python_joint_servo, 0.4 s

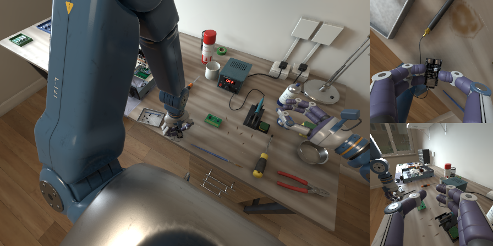R joints 149 24 127 -89 58 107, 517 -79 240, 41 90 -17, 91 -41 0, 19, tips 0 -18 145, 12 17 147, -12 18 147. L joints 145 0 135 2 -8 138, 383 224 21, 1 0 -100, 77 -64 1, 22, tips 0 21 129, 12 -17 130, -12 -18 130. Torso joints 620. Camera 135 35 606, 44 27 -86, 52 -86 -1
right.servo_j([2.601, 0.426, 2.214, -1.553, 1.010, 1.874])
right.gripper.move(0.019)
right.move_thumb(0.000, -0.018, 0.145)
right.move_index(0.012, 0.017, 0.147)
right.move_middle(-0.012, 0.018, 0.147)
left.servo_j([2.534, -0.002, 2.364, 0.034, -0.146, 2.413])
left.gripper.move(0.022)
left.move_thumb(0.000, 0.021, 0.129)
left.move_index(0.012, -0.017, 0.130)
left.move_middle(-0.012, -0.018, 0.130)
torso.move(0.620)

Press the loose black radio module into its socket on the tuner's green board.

right.servo_j([2.600, 0.424, 2.214, -1.552, 1.011, 1.874])
right.move_thumb(0.000, -0.019, 0.145)
right.move_index(0.012, 0.018, 0.146)
right.move_middle(-0.012, 0.018, 0.146)
left.servo_j([2.564, 0.005, 2.363, -0.001, -0.178, 2.445])
left.gripper.move(0.007)
left.move_thumb(0.000, 0.018, 0.128)
left.move_index(0.012, -0.015, 0.129)
left.move_middle(-0.012, -0.016, 0.130)
